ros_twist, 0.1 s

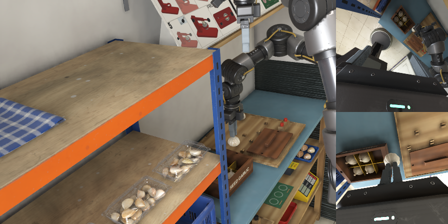R 557 -228 1002, 0 0 -100, -12 -99 0, 7. L 426 -43 1463, 0 0 -100, 34 -94 0, 110. Base. Camera 53 1015 1811, 49 -75 -45, -86 -49 -12

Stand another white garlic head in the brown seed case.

right_twist: {linear: {x: 0.037, y: 0.148, z: -0.029}, angular: {x: 0.00, y: 0.00, z: 0.00}}
right_gripper: {position: 0.000}
left_twist: {linear: {x: 0.000, y: 0.000, z: 0.000}, angular: {x: 0.00, y: 0.00, z: 0.00}}
left_gripper: {position: 0.110}
cmd_vel: {linear: {x: 0.000, y: 0.000}, angular: {z: 0.00}}
